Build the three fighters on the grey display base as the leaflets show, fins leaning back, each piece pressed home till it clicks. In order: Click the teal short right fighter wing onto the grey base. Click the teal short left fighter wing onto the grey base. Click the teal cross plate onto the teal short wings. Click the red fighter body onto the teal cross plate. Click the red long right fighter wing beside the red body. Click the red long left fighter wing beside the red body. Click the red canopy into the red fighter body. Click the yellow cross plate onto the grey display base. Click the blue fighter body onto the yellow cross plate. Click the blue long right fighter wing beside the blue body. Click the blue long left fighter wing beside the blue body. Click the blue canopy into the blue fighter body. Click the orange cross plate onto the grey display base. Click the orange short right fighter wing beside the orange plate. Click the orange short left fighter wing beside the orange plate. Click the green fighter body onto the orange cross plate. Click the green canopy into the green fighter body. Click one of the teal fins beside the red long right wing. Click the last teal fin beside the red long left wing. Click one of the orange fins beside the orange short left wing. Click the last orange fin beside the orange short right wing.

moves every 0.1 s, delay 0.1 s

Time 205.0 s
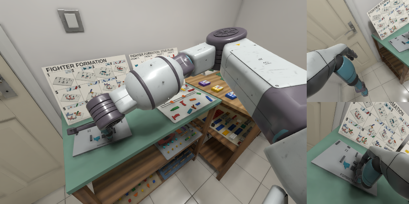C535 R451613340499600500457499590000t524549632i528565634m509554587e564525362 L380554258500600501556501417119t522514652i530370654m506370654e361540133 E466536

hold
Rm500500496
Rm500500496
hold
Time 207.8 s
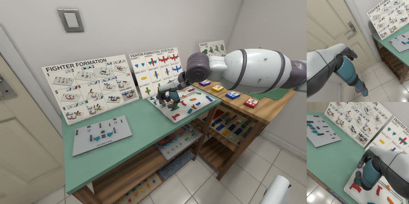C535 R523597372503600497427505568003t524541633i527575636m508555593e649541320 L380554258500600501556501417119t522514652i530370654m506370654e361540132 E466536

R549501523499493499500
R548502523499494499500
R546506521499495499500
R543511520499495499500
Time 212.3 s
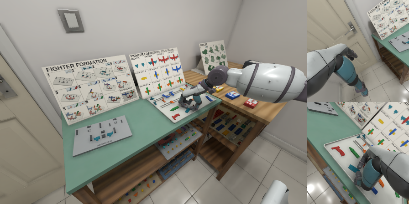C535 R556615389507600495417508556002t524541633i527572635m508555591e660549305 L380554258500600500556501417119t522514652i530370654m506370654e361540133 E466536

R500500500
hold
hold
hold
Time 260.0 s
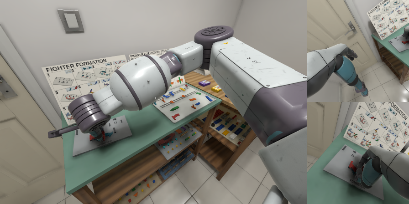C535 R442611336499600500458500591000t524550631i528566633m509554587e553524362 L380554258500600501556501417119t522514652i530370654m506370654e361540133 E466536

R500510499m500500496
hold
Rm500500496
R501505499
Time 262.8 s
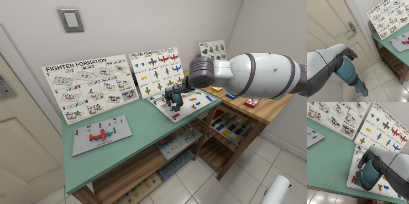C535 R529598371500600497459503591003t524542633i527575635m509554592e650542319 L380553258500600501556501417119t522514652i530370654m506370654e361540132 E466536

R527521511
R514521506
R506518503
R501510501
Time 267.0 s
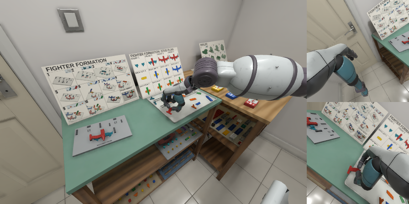C535 R524598369501600499427501569001t524542633i527573636m509555579e653544315 L380553258500600500556500417119t522514652i530370654m506370654e361540133 E466536

R471495488499470500500e483489521
R472497489499470501500e482488522
R472498489499471501500e479488523
R473500489499471501500e477490523
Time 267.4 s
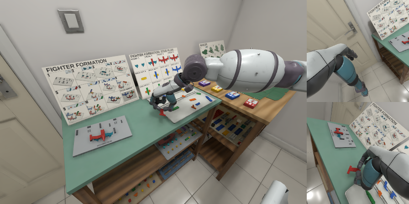C535 R512597364502600500405502532001t524542633i527573636m509555579e646541324 L380554258500600500556500417119t522514652i530370654m506370654e361540133 E466536

R474500489499470500500e474489524
R474500490500470500500e472489525 Le500500499
R474500490500470500500e469490525
R475500490499471500500e466492526
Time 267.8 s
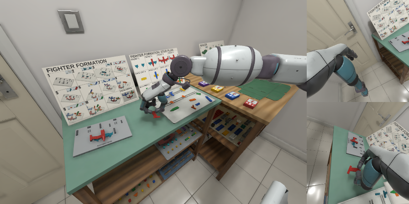C535 R501597360502600501401502490001t524542633i527573636m509555579e635536334 L380555258500600500556500417119t522514652i530370654m506370654e361540132 E466536

R476500490499471500500e464491525
R476500490499471500500
R475501490499471500500
R475501490500471499500
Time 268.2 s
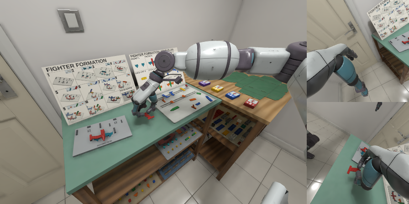C535 R491597356501600501414502450001t524542633i527573636m509555579e621532344 L380554258500600500556501417119t522514652i530370654m506370654e361540133 E466536

R475500490500470499500
R475500490500470500500e453496521
R474500490500471500500e451495519
R474499489500471499500e450495517
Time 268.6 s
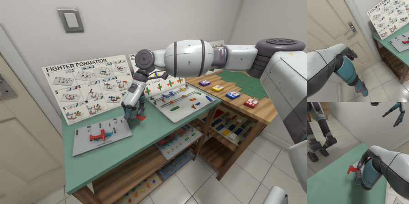C535 R481597351501600502443502418001t524542633i527573636m509555579e603531353 L380554258500600500556500417119t522514652i530370654m506370654e361540133 E466536

R473500489500471499500e448497515
R472500489500471499500e446499513 Le500500500
R471501488500471500500e443499511
R469503487501471499500e444499508
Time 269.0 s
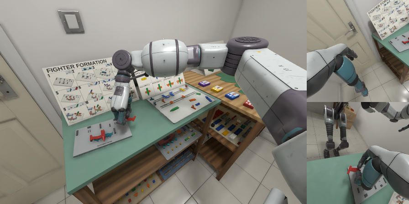C535 R469597347500600502482502402001t524542633i527573636m509555579e581530360 L380555258500600500556500417119t522514652i530370654m506370654e361539132 E466536

R467502487501471500500e442498505
R467507486501472499500e440503503
R467513486501474499500e443505500
R472518489501480500500e454508499
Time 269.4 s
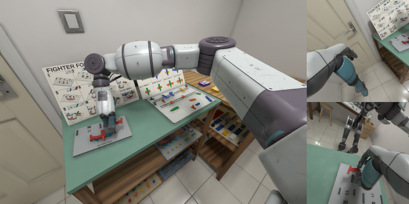C535 R456599341499600502523503403001t524542633i527573636m509555579e557531363 L380555258500600500556500417119t522514652i530370654m506370654e361540133 E466536

R480522492500486500500e467507498
R491522496500493500500e481509499
R496514499e494507500
R501509500501500500500e498505500 Le500500499
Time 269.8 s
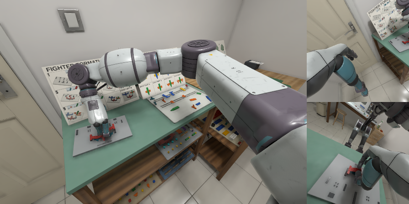C535 R449607338499600502540503408001t524542633i527573636m509555579e543534362 L380554258500600500556500417119t522514652i530370654m506370654e361540133 E466536

R501504499
hold
hold
hold
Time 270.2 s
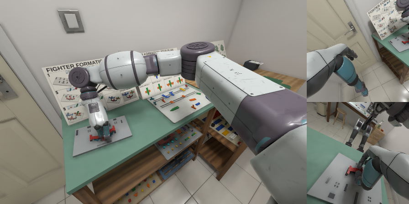C535 R449609338499600503540503408001t524542633i527573636m509555579e542535362 L380554258500600500556500417119t522514652i530370654m506370654e361540133 E466536

R500500501
hold
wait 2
R500501501498500499500
R500503502496500498500
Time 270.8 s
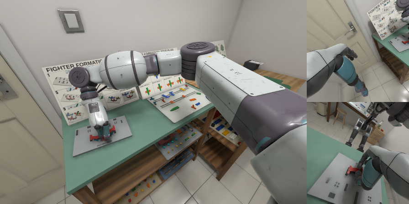C535 R449609338499600503540503408001t524542633i527573636m509555579e542535362 L380554258500600500556501417119t522514652i530370654m506370654e361540133 E466536

R500506501496501498500t502504499i500496497m500501499
R500507501
R500506500
R500504500
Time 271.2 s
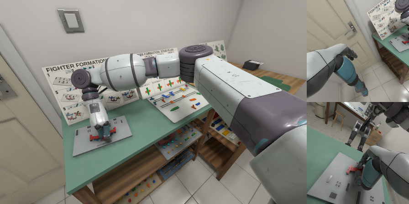C535 R449611339501600498539498408002t525542633i527573635m509556579e541538362 L380554258500600500556500417119t522514652i530370654m506370654e361540132 E466536

R499502500
R499502501
R500502500
hold
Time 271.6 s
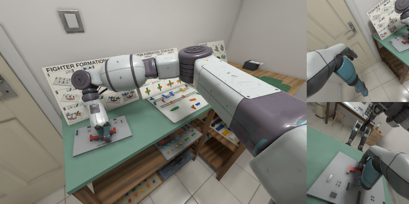C535 R449612339501600499539498408002t526542633i527573635m509556579e541539362 L380554258500600500556501417119t522514652i530370654m506370654e361540133 E466536

R501501499
R500501499
R499501499
hold
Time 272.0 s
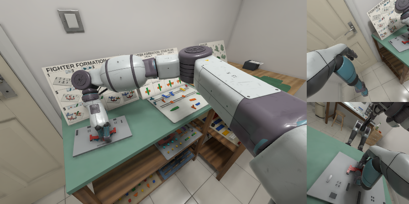C535 R449612339501600499539498408002t526542633i527573635m509556579e541539362 L380554258500600500556501417119t522514652i530370654m506370654e361540133 E466536

hold
R500501501
hold
hold
R500501500
Rt499505498i500496499
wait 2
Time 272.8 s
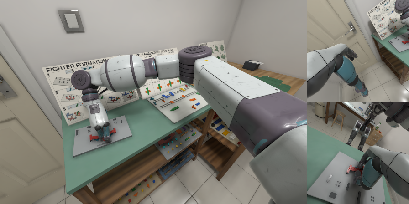C535 R448612339501600499539498408002t526542633i527573635m509556579e541539362 L380554258500600500556501417119t522514652i530370654m506370654e361540133 E466536

R501499499505494501500
R501498498509489501500e495487499
R500497498508491501500 Le499500500
R500499499
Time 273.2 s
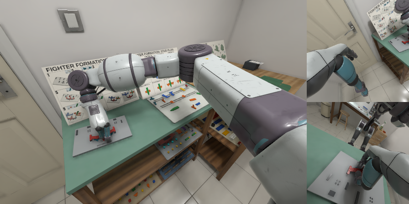C535 R449611338500600505546504411002t524542633i527573635m509556579e540536361 L380554258500600500556501417119t522514652i530370654m506370654e361540133 E466536

R500501500
R501505499
R499503500
hold
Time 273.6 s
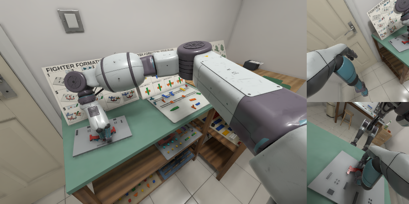C535 R449612338499600508548507413002t524542633i527573635m509556579e539535361 L380554258500600500556500417119t522514652i530370654m506370654e361540133 E466536

hold
hold
R500501500
R500501499
R499501499
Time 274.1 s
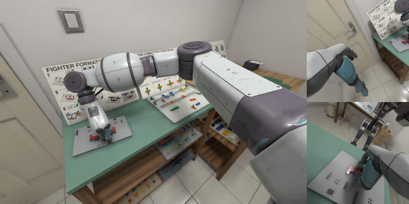C535 R449612338499600508548507413002t524542633i527573635m509556579e539535361 L380554258500600500556501417119t522514652i530370654m506370654e361540133 E466536

hold
R499501500
hold
R500501500
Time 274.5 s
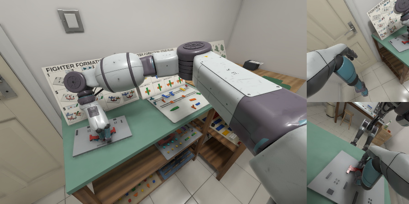C535 R449612338499600508548507413002t525542633i527573635m509556579e539535361 L380554258500600500556501417119t522514652i530370654m506370654e361540133 E466536

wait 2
Rt500506497i501495498
Rt500505497i501496498
Rt500502499i500499499
Rt500499500i500501500
R500500500
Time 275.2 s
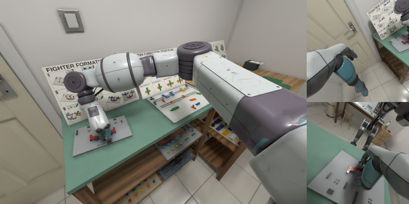C535 R449612338499600508548507413002t525542633i527573635m509556579e539535361 L380554258500600500556501417119t522514652i530370654m506370654e361540133 E466536

Rt500498500i500501500
R500496500i500501500
R500493500499500500500t499502500i500499500m500498514
R498494501496503500500t499506500i500496500
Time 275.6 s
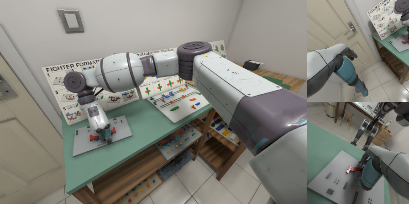C535 R449612338499600508548507413004t525541633i527574635m509556579e539535361 L380554258500600500556500417119t522514652i530370654m506370654e361540133 E466536

R498498501493506500500
R498501501494505500500t500505500i501495500
Rt500503500i500495500
R500501500t500503500
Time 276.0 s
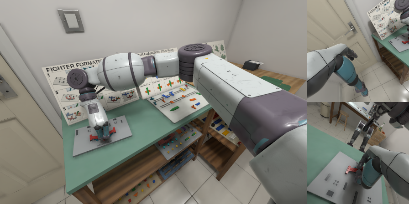C535 R448610338500600501543501410000t524546633i527570635m509554592e540537362 L380554258500600500556501417119t522514652i530370654m506370654e361540132 E466536

R500502500t500503500i500496500
R500505500t500501500i500500501
R500507500t500502499i500498499
R500510501t501504498i501496498m500500497
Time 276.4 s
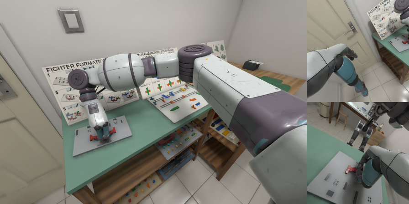C535 R448611338499600500543501410000t524549633i528566635m509554592e540538362 L380554258500600501556501417119t522514652i530370654m506370654e361540133 E466536

R500511501t501506497i501494497m500499496e498502500
R500511501t501505498
Rm500500496
Rm500500496
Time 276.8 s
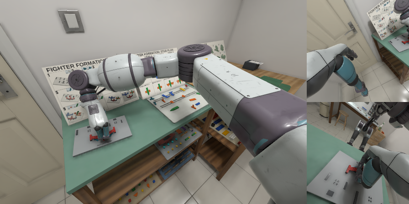C535 R448611338499600501543501410000t524550631i528565633m509553589e539537362 L380554258500600501556501417119t522514652i530370654m506370654e361540133 E466536

Rm500500496
Rm500500496
Rm500500496
Rm500500496
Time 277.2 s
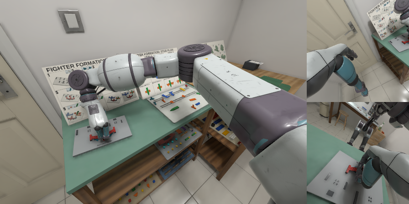C535 R448611338499600501543501410000t524550631i528565633m509553584e539537362 L380554258500600501556501417119t522514652i530370654m506370654e361540133 E466536

R501507501m500501497
R501505501m500501498
R500507501m500502498
R500510500
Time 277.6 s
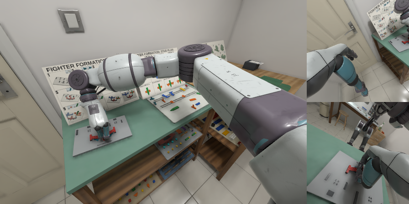C535 R448611338499600501543501410000t524550632i528565633m509554580e540537362 L380554258500600501556501417119t522514652i530370654m506370654e361540133 E466536

R500513501
R500515501
R500516501
hold
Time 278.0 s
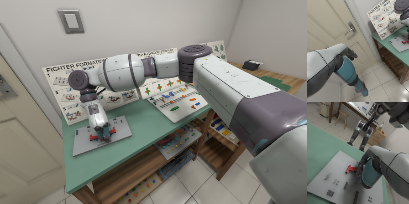C535 R447612339499600501543501410000t524549631i528565633m509556579e539538362 L380554258500600501556501417119t522514652i530370654m506370654e361540133 E466536

hold
R500510501
R500504501
R500502501499500499500e500499500
R500500501e500497500
R500498500
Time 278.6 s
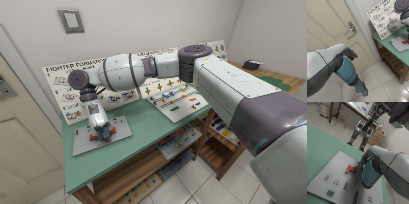C535 R448611338499600500543501410000t524550632i528565634m509556579e540537362 L380554258500600500556501417119t522514652i530370654m506370654e361540133 E466536

R500496501
R499496502t501504498
R499497503t501505498
R499499502
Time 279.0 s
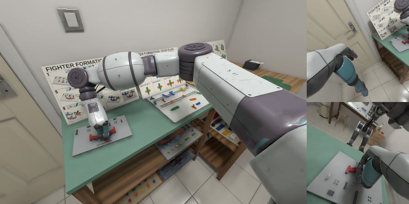C535 R448609338500600500543500410000t524549632i528565634m509556579e540536362 L380553258500600500556501417119t522514652i530370654m506370654e361540133 E466536

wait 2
R500500500
Rt501501500i500499500m500501498
Rt501500500i500500501m500500501
Rm500499504
Rm500498506
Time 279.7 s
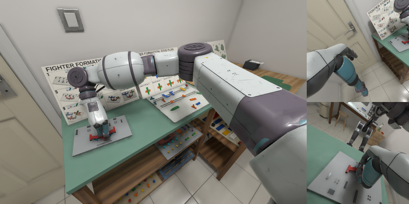C535 R448609339500600500543500410000t524549633i528565635m509556578e540536362 L380553258500600500556501417119t522514652i530370654m506370654e361540133 E466536

Rt500501499i500499499
Rm500500503
hold
R500502500
R499504500
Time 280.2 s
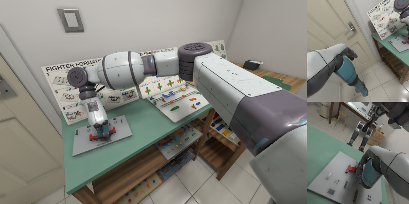C535 R448609339500600500543500410000t524548633i528565635m509555584e540536362 L380553258500600500556500417119t522514652i530370654m506370654e361540133 E466536

R499507501
R500508501
R500509500m500500501
R500511500
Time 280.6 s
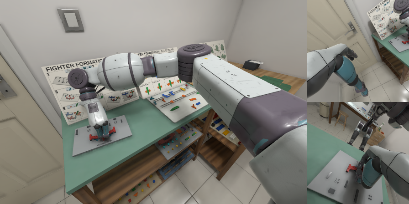C535 R447611339500600500543500410000t524548632i528565634m509555585e539537362 L380553258500600500556501417119t522514652i530370654m506370654e361540133 E466536

R500512500t500502500
Rt501504499i501497500m500500499
Rt501505499i501496500m500500497
Ri501497500m500500496
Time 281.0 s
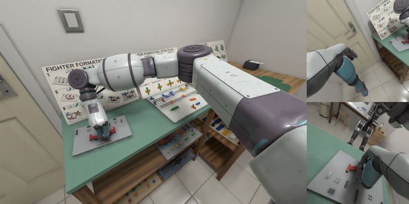C535 R447611339499600500543501410000t524549631i528565633m509555585e539538362 L380553258500600501556501417119t522514652i530370654m506370654e361540133 E466536

R501511501t500500501i499501502m500500496
Ri499501502m500500498
R501510501m500500501
R500506501t501499501i500502502m500500503e498497499
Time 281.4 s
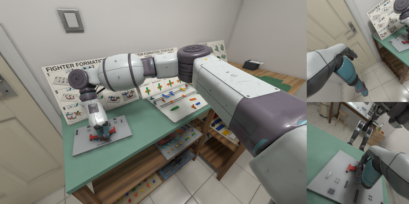C535 R447611339499600500543501410000t523549631i528564633m509555581e539538362 L380553258500600501556501417119t522514652i530370654m506370654e361540133 E466536

R500501501e498495499
R500499501m500500502e500498500
R501498500m500500502
R500497501
